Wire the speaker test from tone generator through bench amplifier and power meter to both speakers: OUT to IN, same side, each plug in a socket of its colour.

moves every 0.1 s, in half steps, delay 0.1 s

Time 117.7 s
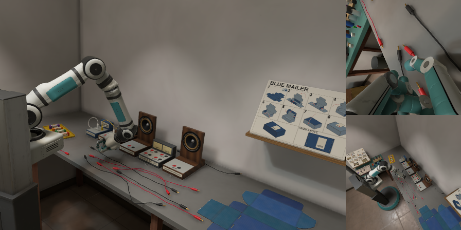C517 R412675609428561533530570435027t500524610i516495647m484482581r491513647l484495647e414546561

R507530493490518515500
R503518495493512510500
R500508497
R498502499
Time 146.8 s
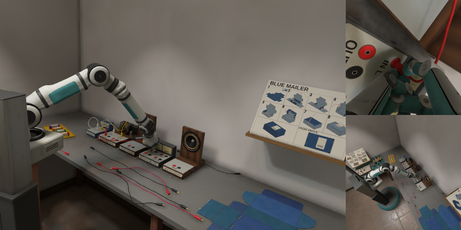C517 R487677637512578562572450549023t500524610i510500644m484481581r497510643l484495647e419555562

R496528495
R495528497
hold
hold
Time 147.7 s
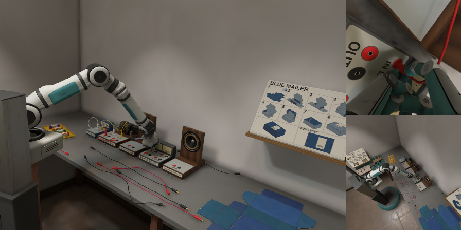C517 R487677637512577562572450548024t500524610i511501643m484481581r497511643l484495647e419555562

R498494506
R498494503i489505493r508490493
R497494500r509492493
hold
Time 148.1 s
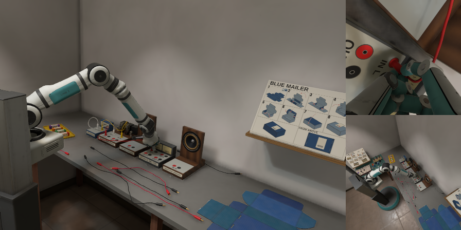C517 R487676638512578561572451549022t500524609i507497643m484482581r494507643l484495647e419554562

hold
Ri506498501r497504500
Rr496505500
Ri506498500r496505500
Ri506498500r496506500
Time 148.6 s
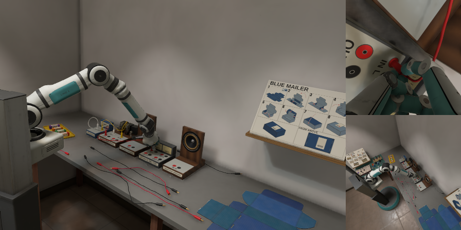C517 R487676638512578561572451549024t500524610i510496643m484481581r492509643l484495647e419554562

Ri506499501r498504501
Ri504499502r499502501
hold
hold
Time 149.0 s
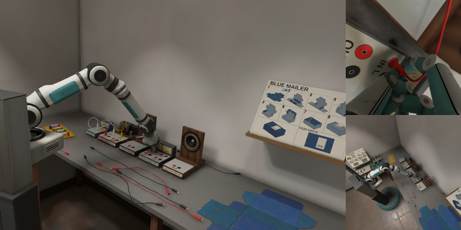C517 R487676638512578561572451549028t500524609i517494644m484482581r489514644l484495647e418554562

Ri499500500
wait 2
R496492492r501499501
R493488483499502502500i500501501
R486480468498506506500i499501501r502499501
R477474457496510512500r501499502
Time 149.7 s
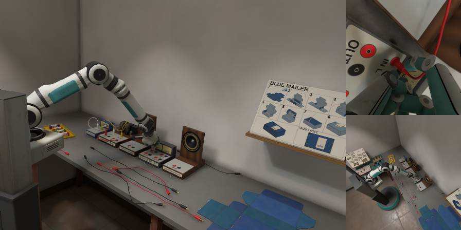C517 R486674636512579561573452548027t500523609i516494645m484482581r489514645l484495647e418552561

R466472451494516518500i499501501
R461474452493520524500
R457476454490522527500
R457478457489522529500
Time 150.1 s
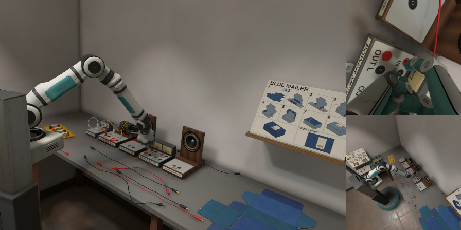C517 R479669625507583556585465540027t500524610i516495647m484482581r490513647l484495647e414544556

R456480459489524529500
R455480460491524530500
R455480463492524529500
R456480466490524527500
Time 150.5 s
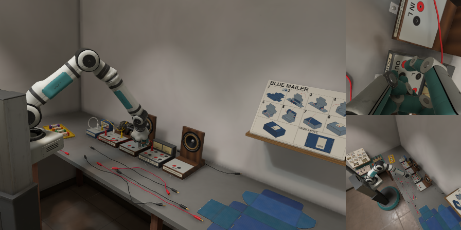C517 R469665617498587549596488525027t500523610i515495647m484482581r490513647l484495647e410537553

R454482472489524529500
R451484480491522530500
R450486487491522530500
R450488491491524530500
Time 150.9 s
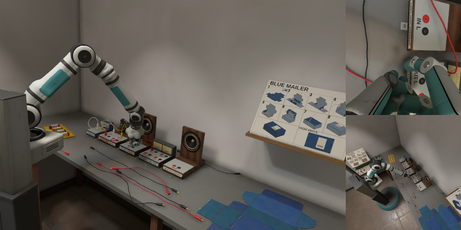C517 R457661611486589544599513505027t500524610i515495647m484482581r490513647l484495647e405531550

R448490497489524529500
R446492503490524527500
R445494512492524529500
R444494516491524530500
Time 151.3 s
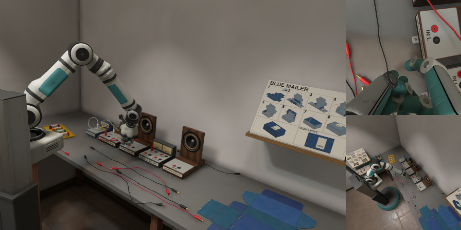C517 R446660612475588541593533486027t500524610i515495647m484481581r490513647l484495647e402530551

R444496519491524530500
R443498521492524529500
R442498523492524529500
R442498523490522527500
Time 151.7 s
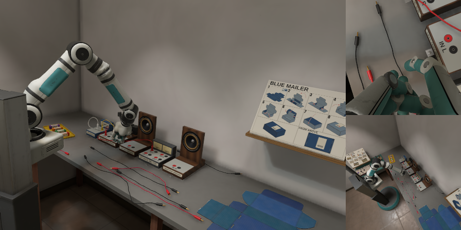C517 R435659616465584540582549469027t500524609i515495647m484482581r490513647l484495647e401530553

R442500523490522527500
R445502522492524529500
R448506522492524529500
R450510521492524529500
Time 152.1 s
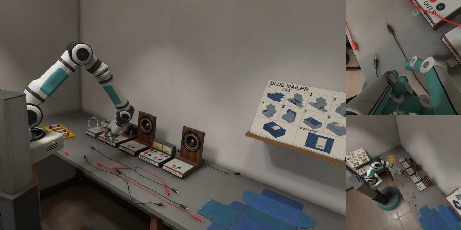C517 R422660621455579542563561452027t500524610i515495647m484481581r490513647l484495647e400531556

R453514521491524530500
R457520519492524529500
R461528516492524529500
R466534517492524529500
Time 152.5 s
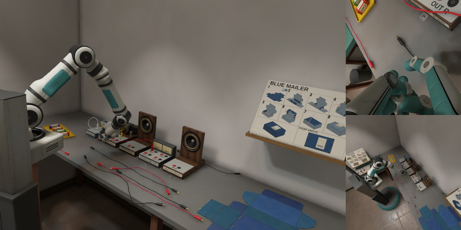C517 R411664627445570546535569437027t500524609i515495647m484482581r490513647l484495647e402536562

R471542516492524529500
R475548514492524529500
R479550512490524527500
R482548512493522524500
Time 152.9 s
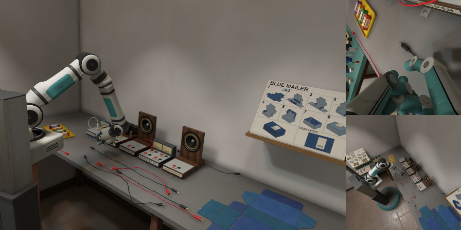C517 R406673630440562551511569429027t500524610i515495647m484482581r490513647l484495647e406543567

R484538508494516518500
R489524505496510512500
R496510502
hold
